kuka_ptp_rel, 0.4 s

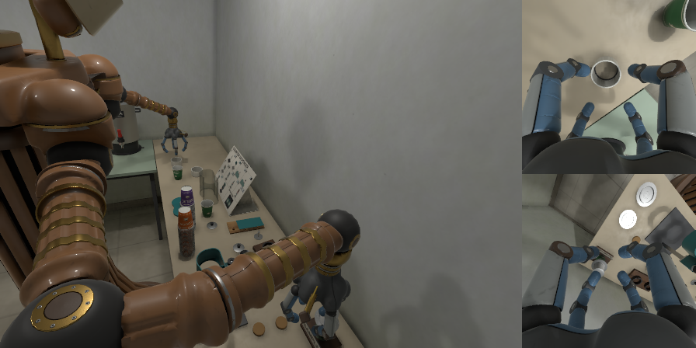R joints 88 92 -94 103 91 -85 -66, 549 -618 349, 0 0 -100, 16 99 0, 56, tips 0 -38 179, 37 0 179, 1 38 179, -38 0 179. L joints 93 85 -118 65 99 -64 60, 395 901 131, -1 -2 -100, 0 -100 2, 98, tips 0 59 179, 58 0 179, 0 -59 179, -59 0 179. Torso joints 426. Base. Camera 237 -869 948, 40 77 -50, 91 -40 10

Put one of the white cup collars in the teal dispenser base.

R: GRIP(56.1)
L: PTP_REL {A1 -0.35, A2 -1.11, A3 0.05, A4 -1.24, A5 -0.53, A6 0.27, A7 -0.49}
